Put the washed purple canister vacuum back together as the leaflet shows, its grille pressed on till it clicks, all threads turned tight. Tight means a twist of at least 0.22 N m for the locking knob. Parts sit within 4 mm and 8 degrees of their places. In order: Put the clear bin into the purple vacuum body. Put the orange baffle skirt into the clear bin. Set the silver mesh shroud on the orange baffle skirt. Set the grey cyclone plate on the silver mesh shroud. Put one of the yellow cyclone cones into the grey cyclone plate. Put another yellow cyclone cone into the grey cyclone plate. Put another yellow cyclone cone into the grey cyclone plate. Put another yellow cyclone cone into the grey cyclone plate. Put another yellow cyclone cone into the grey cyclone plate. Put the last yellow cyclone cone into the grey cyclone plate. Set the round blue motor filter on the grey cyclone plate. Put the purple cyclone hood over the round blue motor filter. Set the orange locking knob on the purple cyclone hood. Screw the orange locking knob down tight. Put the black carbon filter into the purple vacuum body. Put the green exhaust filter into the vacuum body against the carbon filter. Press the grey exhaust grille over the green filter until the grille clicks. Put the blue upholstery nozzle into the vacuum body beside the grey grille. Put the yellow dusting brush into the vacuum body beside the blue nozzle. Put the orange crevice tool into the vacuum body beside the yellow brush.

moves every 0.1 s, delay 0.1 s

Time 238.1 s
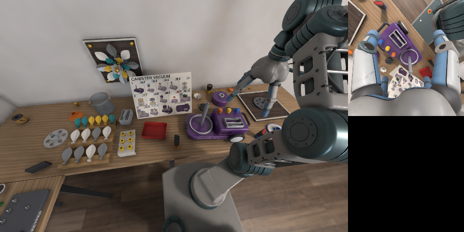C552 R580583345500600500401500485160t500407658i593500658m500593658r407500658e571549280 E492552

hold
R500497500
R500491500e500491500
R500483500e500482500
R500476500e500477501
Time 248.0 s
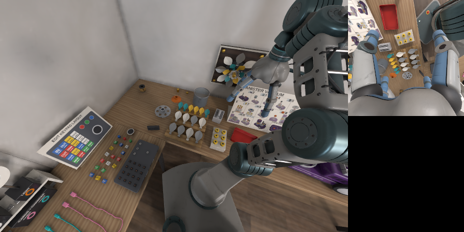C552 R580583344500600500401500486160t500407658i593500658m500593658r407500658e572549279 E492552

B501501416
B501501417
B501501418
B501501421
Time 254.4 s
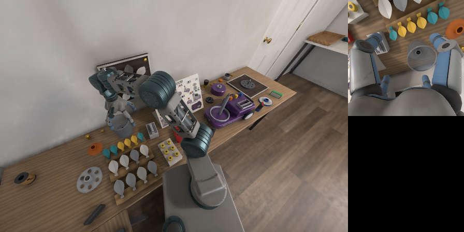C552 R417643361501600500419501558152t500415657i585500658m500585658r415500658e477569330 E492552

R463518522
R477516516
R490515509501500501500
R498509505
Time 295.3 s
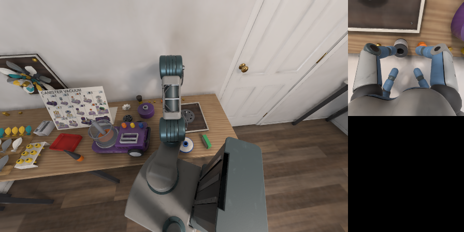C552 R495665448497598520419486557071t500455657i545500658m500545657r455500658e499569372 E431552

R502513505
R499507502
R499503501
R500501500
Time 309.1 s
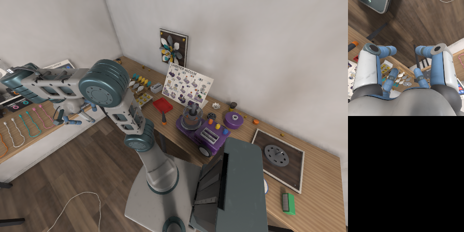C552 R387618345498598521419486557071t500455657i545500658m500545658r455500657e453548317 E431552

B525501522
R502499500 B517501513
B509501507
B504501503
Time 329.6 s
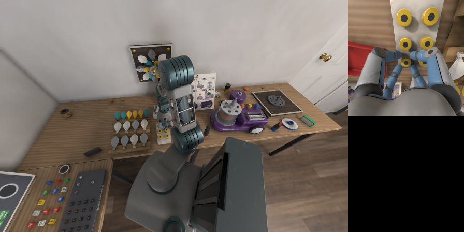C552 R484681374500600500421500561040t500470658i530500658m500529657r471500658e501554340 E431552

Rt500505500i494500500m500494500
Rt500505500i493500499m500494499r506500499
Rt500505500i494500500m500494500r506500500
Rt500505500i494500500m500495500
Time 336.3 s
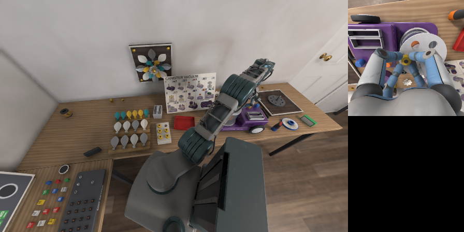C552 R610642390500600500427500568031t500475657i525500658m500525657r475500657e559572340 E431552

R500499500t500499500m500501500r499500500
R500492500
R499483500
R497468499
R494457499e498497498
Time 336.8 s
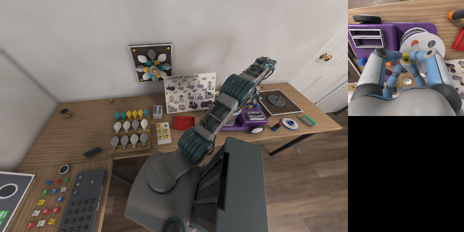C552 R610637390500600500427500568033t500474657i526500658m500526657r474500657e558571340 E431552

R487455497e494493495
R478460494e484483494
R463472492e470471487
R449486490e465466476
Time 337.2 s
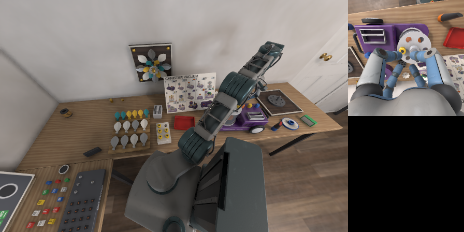C552 R603620389500600501427500568033t500474657i526500658m500526657r474500657e551563336 E431552

R442500487e465470467
R441510485500499501500e466475466
R440518487e467481470
R440523487499498500500e471485473
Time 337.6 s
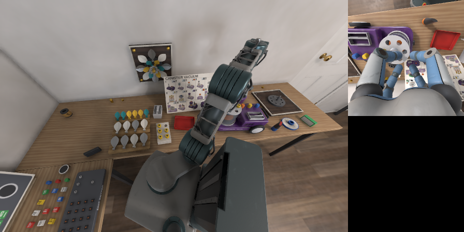C552 R579621383500600501426500568033t500474657i526500658m500526657r474500657e536552322 E431552

R441525487
R442525486500498501500
R442526487
R442526487499498501500
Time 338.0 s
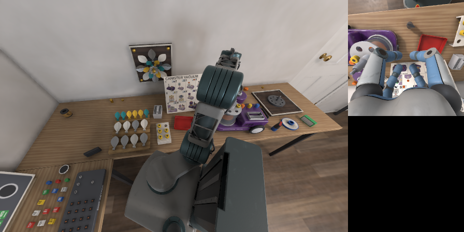C552 R555631378501600501425500566033t500474657i526500658m500526657r474500657e526548312 E431552

R442526487
R442526488500498501500
R443527487500498501500
R443527487
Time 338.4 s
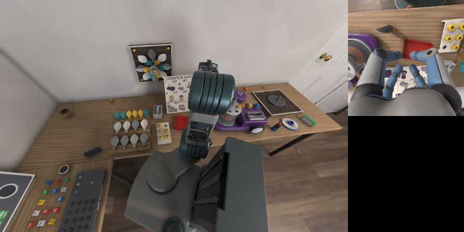C552 R530643373501600501423500564033t500474657i526500658m500526657r474500657e519548307 E431552

R443527488499499501500e498500502
R443527488500498501500e503500509
R445526487e501500516
R445526488e495501521
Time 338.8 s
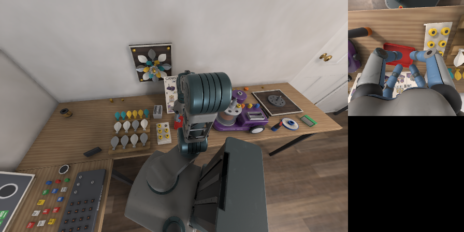C552 R506654367501600500422500563033t500474657i526500658m500526657r474500657e518548310 E431552

R451524489e490503522
R461520491e486504520
R476517495e489504515
R489515499e493505511
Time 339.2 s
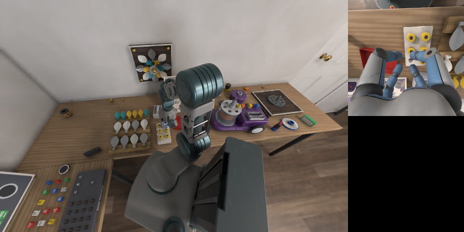C552 R487664363501600500422500562033t500474657i526500658m500526657r474500657e513549319 E431552

R498510500e497504506
hold
R500501501
hold
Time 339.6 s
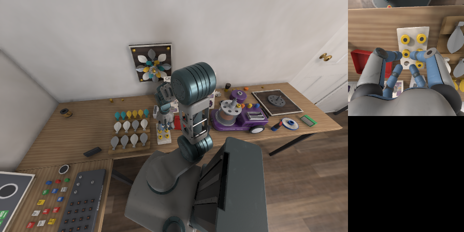C552 R486667362500600500422500562033t500474657i526500658m500526657r474500657e513550320 E431552

R500500500
hold
R500501500t500497500i503500500m500503500r497500500
R500507500
R500514500
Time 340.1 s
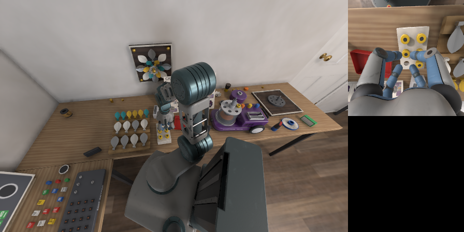C552 R486669363500600500422500562037t500472657i528500658m500528657r472500658e512550321 E431552

R500522500
R501526500e490511517
R501522500e492510514
R500514500e495507509
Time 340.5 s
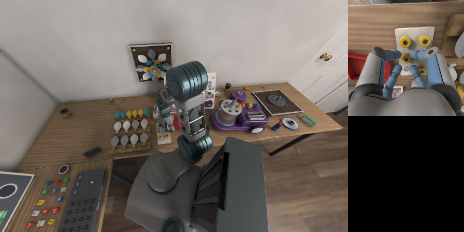C552 R486677362500600500422500562039t500471657i529500658m500529657r471500658e508553327 E431552

R500506500e497502506
Re499501502
R500500500
hold
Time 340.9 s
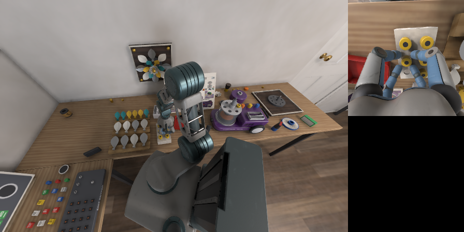C552 R486680363500600500422500562039t500471657i529500658m500529657r471500658e507554329 E431552

Rt500505500i495500500m500495500r505500500
hold
Rt500505500i495500500m500495500r505500500
Rt500505500i495500500m500495500r505500500
Rt500505500i495500500m500495500r505500500
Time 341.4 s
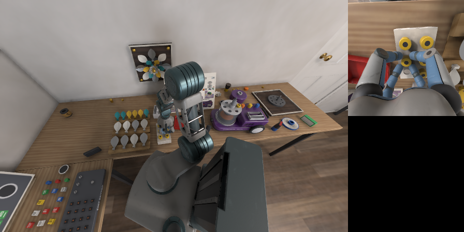C552 R486679363500600500422500562029t500476657i524500658m500524657r476500658e507554329 E431552

Rt500505500i495500500m500495500r505500500
Rt500499500i499500500m500500499r503500500
Rt500504498i494500497m500494497r506500497
Rt500508496i488500494m500488494r512500494
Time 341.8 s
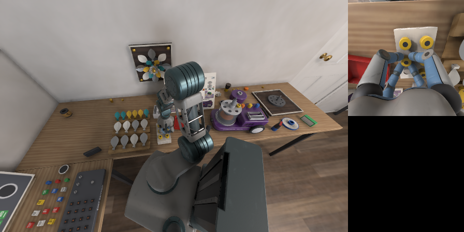C552 R486679363500600500422500562024t500479658i522500658m500522658r479500658e507554329 E431552

Rt500511495i484500492m500484493r515500492
R500499500
R500492500m500485493
R500484500
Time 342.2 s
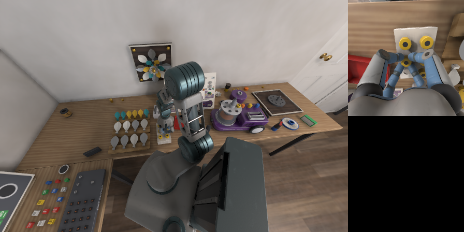C552 R486678363500600500422500562022t500480657i521500657m500521657r480500657e508553328 E431552

R500476500
R500470500
R500462500
R500456500
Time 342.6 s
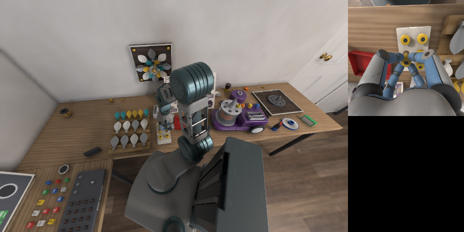C552 R486666363500600501422499562022t500480657i521500657m500521657r480500657e513550319 E431552

R500449500
R500444500
R499445501
R499452501
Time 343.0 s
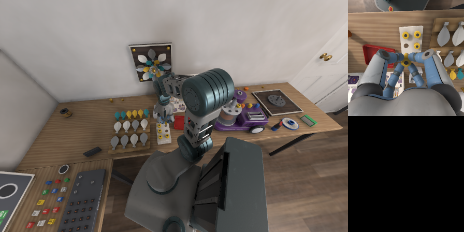C552 R486643363499600501422499562022t500480657i521500657m500521657r480500657e521548307 E431552

R499465501
R500478500
R500490500
hold
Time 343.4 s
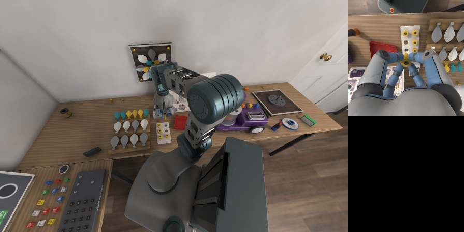C552 R486633363500600501422499562022t500480657i521500657m500521657r480500657e523548303 E431552

hold
hold
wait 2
B498500502
B492500506
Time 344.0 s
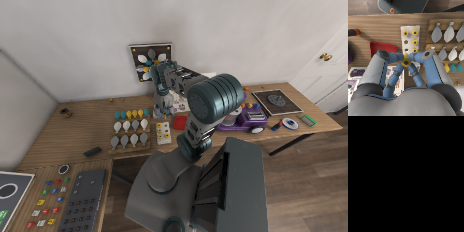C552 R486633363500600500422500562022t500480657i521500657m500521657r480500657e523548303 E431552

B484500513
B475500521
B467499528
B459499535
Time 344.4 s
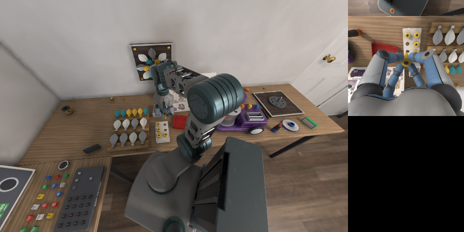C552 R486633363500600500422500562022t500480657i521500657m500521657r480500657e525548303 E431552

B452498539
R500499500 B446498543
B442497547
R500500500500499500500 B437497550
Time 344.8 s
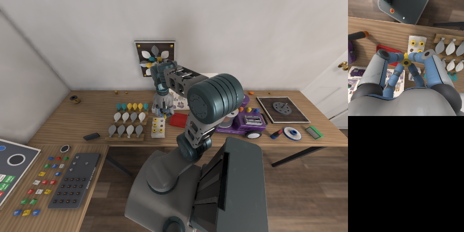C552 R486633363500600500422500562022t500480657i521500657m500521657r480500657e526548303 E431552

B434497553
B432497554
R500500500 B431496556
B430496556
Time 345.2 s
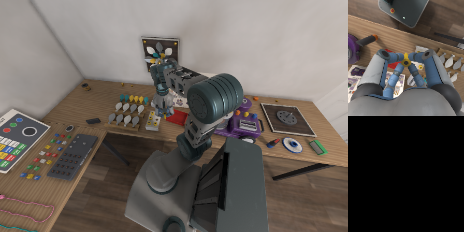C552 R486633363500600500421500562022t500480657i521500657m500521657r480500657e526548303 E431552

B431496554
B434497551
B437497549
B441497547
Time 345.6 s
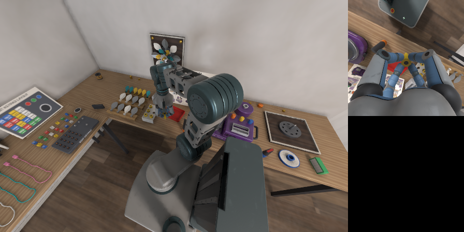C552 R486633363500600500421500562022t500480657i521500657m500521657r480500657e525548303 E431552

B447497543
B453498537
B460498531
B467499525
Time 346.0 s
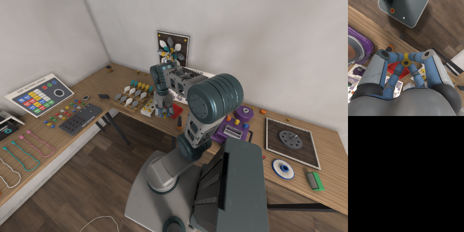C552 R486633363500600500421500562022t500480657i521500657m500521657r480500657e524548303 E431552

B475499519
B483499512
R500500501 B492499507
B499499498
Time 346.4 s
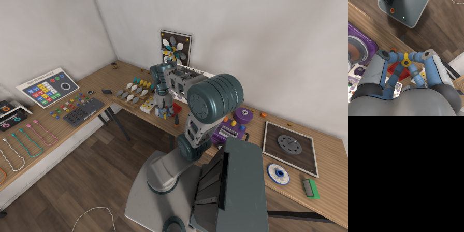C552 R486633363500600500421500562022t500480657i521500657m500521657r480500657e523548304 E431552

B501499487
B500499475
R501500499500501500500 B500499462
B500499451
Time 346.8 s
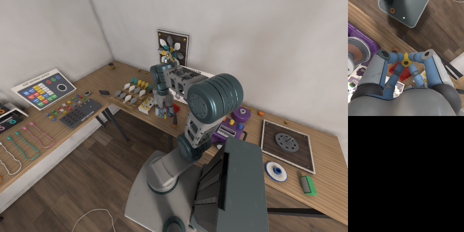C552 R486633363500600500421500562022t500480657i521500657m500521657r480500657e523548303 E431552

R500500500 B500499441
B500499434
B500499428
B500499425
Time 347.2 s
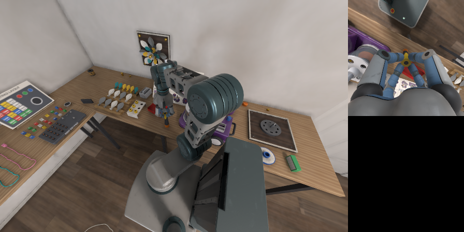C552 R486633363500600500422500562022t500480657i521500657m500521657r480500657e523548303 E431552

B500499424
Rt500509496i484500492m501485493 B499499425
Rm501485493 B499499427
Rm501486493 B499499432
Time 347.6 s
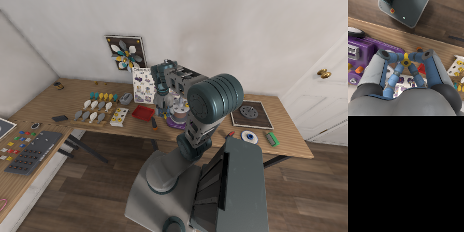C552 R486633363500600500422500562022t500480657i521500657m500521657r480500657e524548303 E431552

Rm501486493 B499499440
Rm501486493 B499499450
Rm501486493 B500499459
Rm501486493 B500499471
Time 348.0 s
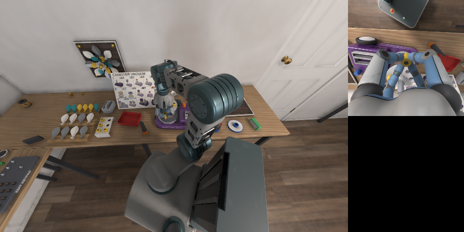C552 R486633363500600500422500562022t500480657i521500657m500521657r480500657e523548303 E431552

Rm501486493 B499499484
R499500500m501486494
Rm501486494
Rm501486493
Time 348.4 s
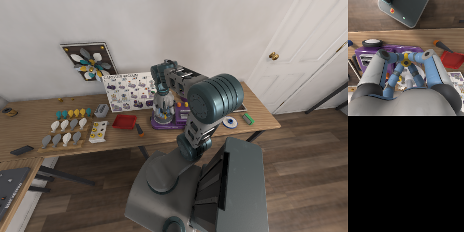C552 R486633363500600500422500562022t500480657i521500657m500521657r480500657e523548304 E431552

Rm501486493
Rm501486493
Rm502486493
Rm502486493
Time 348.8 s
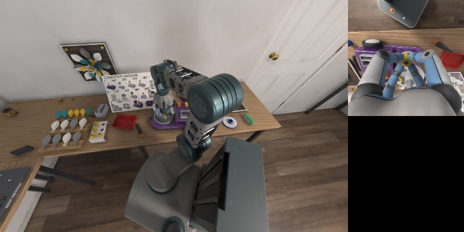C552 R486633363500600500422500562022t500480657i521500657m500521657r480500657e523548304 E431552

Rm502486493
Rm502486493
Rm502486493
Rm502486493r515500492 B500500500
R503496503m502486493
R508492507m502486493
R513489513500502500500m502486493
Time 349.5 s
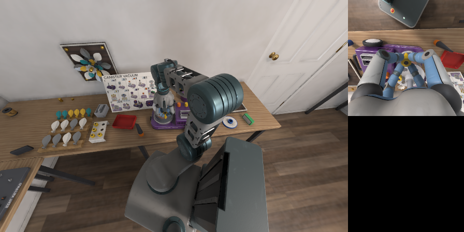C552 R488631364500600500422500562021t500480657i521500657m500521657r480500657e523548303 E431552

R517488518500505500500m502486493
R519486525500512500500m502486493
R520485531500519499500m502486493
R515484540500525499500m502486493
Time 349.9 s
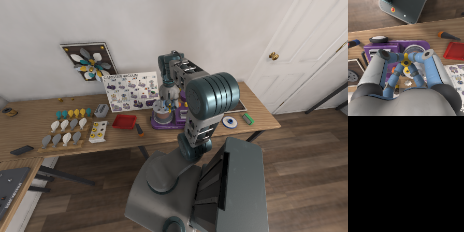C552 R495625374500600500433500574021t500480657i521500657m500521657r480500657e520548308 E431552

R507485547500530500500m502486493
R493491549500532500500m502486493
R480499546501531499500m502486493
R473507539501523499500m502486493
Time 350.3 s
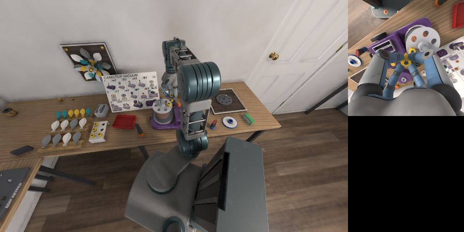C552 R494621394500600499472501596021t500480657i521500657m500521657r480500657e513549325 E431552

R471512530501513500500m502486493
R479515518501506500500m502486493
R489515508m502486493
R496510502m502486493
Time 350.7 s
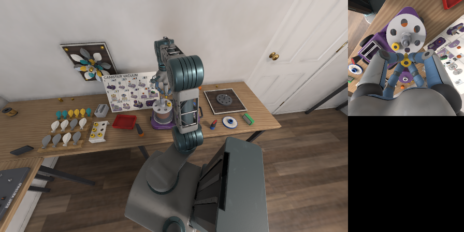C552 R485627402500600499484501599021t500480657i521500657m500521657r480500657e507551335 E431552

R499504501m502486493
R499502500m502486493
Rm502486493
Rm502486493
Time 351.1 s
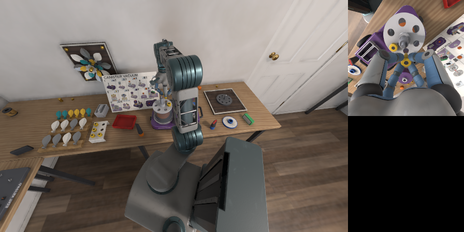C552 R485628403500600500484500599021t500480657i521500657m500521657r480500657e507551335 E431552

Rm502486493
Rm502486493
R500504500m502486493
R500510499m502486494e503503502
R500516499m502486494
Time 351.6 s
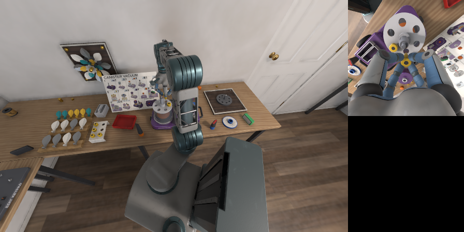C552 R485630402500600500484500599021t500480657i521500657m500521657r480500657e507552335 E431552

R500518499m502486493
R499519500m502486493
R499519500m502486493
R501516499m502486493
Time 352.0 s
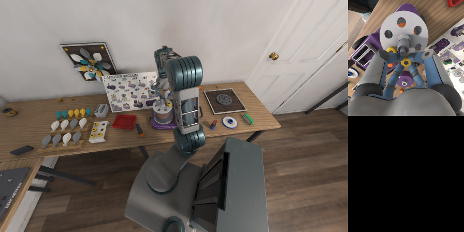C552 R485638402500600500484500599022t500480657i521500657m500521657r480500657e507553337 E431552

R500512500m502486493
R500507500m502486493
R500503500m502486493
Rm502486493
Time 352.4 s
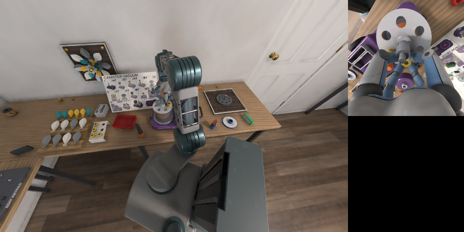C552 R485642402500600500484500599021t500480657i521500657m500521657r480500657e507553338 E431552

Rm502486493
Rt500508496i486500493m502488494r512500494
Rt500503499i494500498m501495498r505500498
Rt500499500i501500500m500501500r499500500
Rt500497500i503500500m500503500r497500500
Rt500496500i504500500m500504500r496500500
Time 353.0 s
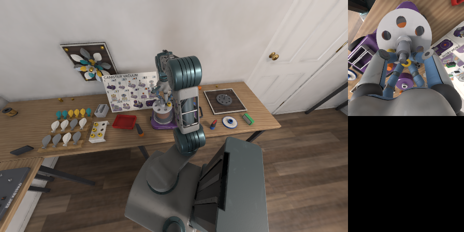C552 R485642402500600500484500599025t500478657i523500658m500523657r478500657e507553338 E431552

hold
Rr497500500
Rt500498500
Ri501500500m500501500
R500494500r499500500
